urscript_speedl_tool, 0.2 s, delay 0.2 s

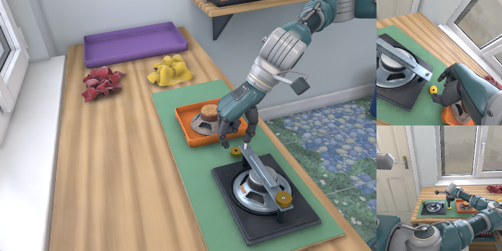R 77 465 558, 0 100 0, -96 0 -28, 21, tips 15 22 125, 15 72 125, 7 43 74, -10 40 66, -22 39 59. Camera 521, -5 59 80, 100 8 0

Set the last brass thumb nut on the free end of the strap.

speedl(in_tool([-0.002, 0.000, 0.008, 0.00, 0.00, 0.00]), a=5)
rq_move(199)
set_thumb([0.000, 0.000, 0.000])
set_index([0.000, 0.000, 0.000])
set_middle([0.000, 0.000, 0.000])
set_ring([0.000, 0.000, 0.000])
set_little([0.000, 0.000, 0.000])
